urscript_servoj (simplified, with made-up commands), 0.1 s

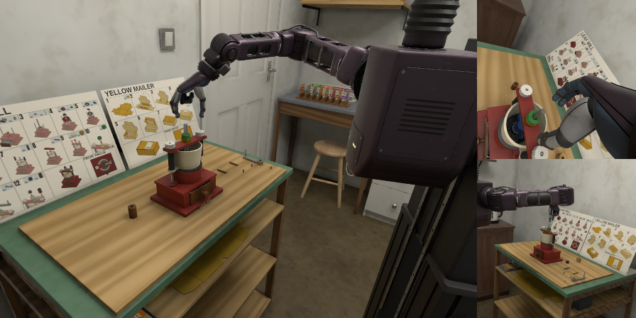R joints 106 58 -105 107 79 -53 35, 534 -180 284, -1 3 -100, 93 36 1, 53, tips 13 7 105, 20 73 106, 6 72 105, -8 33 55, -18 33 50. Torso joints 719. Base. Camera 238 556 523, 18 -88 -43, -97 -22 5
servoj([1.8539, 1.0041, -1.8355, 1.8740, 1.3823, -0.9207, 0.6024])
rq_move(87)
set_thumb([0.013, 0.007, 0.105])
set_index([0.020, 0.073, 0.106])
set_middle([0.006, 0.072, 0.105])
set_ring([-0.008, 0.033, 0.055])
set_little([-0.018, 0.033, 0.050])
set_torso([0.719])
set_base([0.000, 0.000, 0.0000])

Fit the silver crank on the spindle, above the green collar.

servoj([1.8449, 1.1654, -1.8211, 1.9089, 1.5068, -0.9030, 0.3281])
rq_move(77)
set_thumb([0.013, 0.005, 0.105])
set_index([0.020, 0.074, 0.106])
set_middle([0.006, 0.074, 0.105])
set_base([0.000, 0.000, -0.0001])
